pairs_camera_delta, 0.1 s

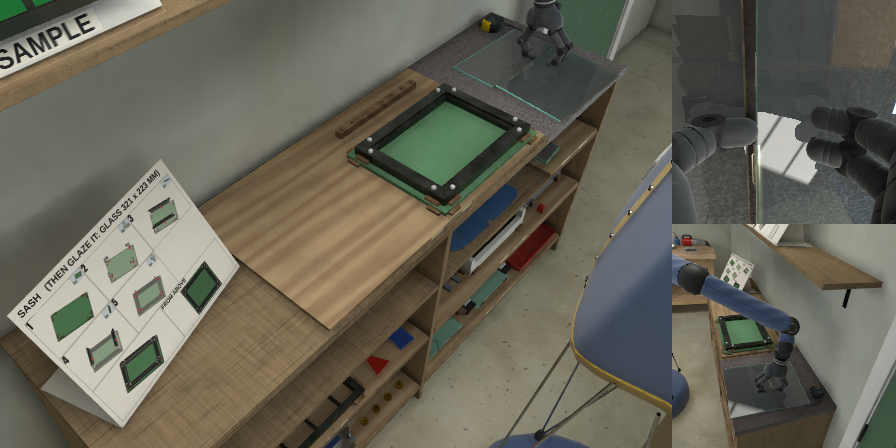R 633 -498 1998, 16 78 61, 67 36 -64, 41, tips 0 -33 158, 15 30 160, -15 31 160. Base. Camera 1124, 0 -69 -73

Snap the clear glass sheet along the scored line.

position x=+11 y=+10 z=-4 rotation rx=-1.1 ry=+0.7 rz=-0.7 grip=-2 thumb thumb_x=+0 thumb_y=+2 thumb_z=+1 index index_x=+0 index_y=+0 index_z=+0 middle middle_x=+0 middle_y=+0 middle_z=-1 | base forward=+0 left=+0 turn_left=+0.0
